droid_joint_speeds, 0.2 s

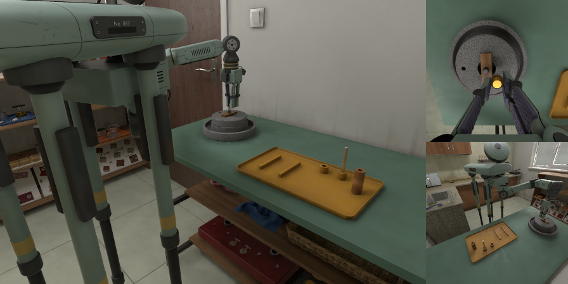R joints -46 106 77 99 72 100 -38, 712 -53 149, -1 0 -100, -32 -95 1, 22. Torso joints 601. Base. Camera -388 -573 474, 80 45 -39, 48 -88 -4

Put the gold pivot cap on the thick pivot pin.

[-0.06, -0.02, 0.06, -0.21, 0.07, 0.01, 0.28, 0.91, 0.000, 0.000, 0.000, 0.00]
